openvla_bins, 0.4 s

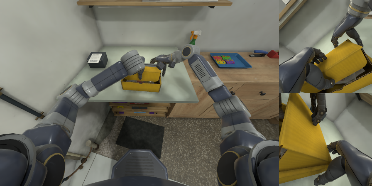R 118 -156 670, -15 49 86, -75 -62 22, 93, tips 15 -8 124, 22 99 125, 4 101 126, -12 101 122, -28 101 104. L 7 -123 576, 2 40 92, -10 91 -40, 66, tips 17 -7 124, 21 -89 125, 4 -89 125, -13 -89 122, -27 -90 109. Base. Camera 506, 0 -60 -80

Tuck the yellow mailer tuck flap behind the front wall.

128 127 129 128 128 128 236 128 128 128 128 130 128 128 128 128 128 128 128 128 128 128 128 133 129 140 129 127 139 127 130 129 128 128 128 128 128 128 128 128 128 128 128 128 128 128 128
